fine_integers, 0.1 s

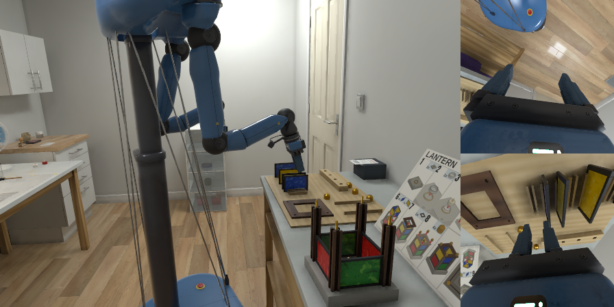R 467 -212 127, 25 -9 -97, 31 95 -1, 26. L 271 244 148, 0 0 -100, 0 100 0, 94. Base. Camera -248 -1283 512, 34 91 -24, 93 -36 -5
46704,-21204,12659,4456,28471,-713,2590,27090,24392,14813,71,31405,-6,9400,0,0,0

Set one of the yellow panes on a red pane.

48226,-17398,12333,4431,28483,-615,2590,27085,24386,14812,72,31405,-14,9400,6,0,2
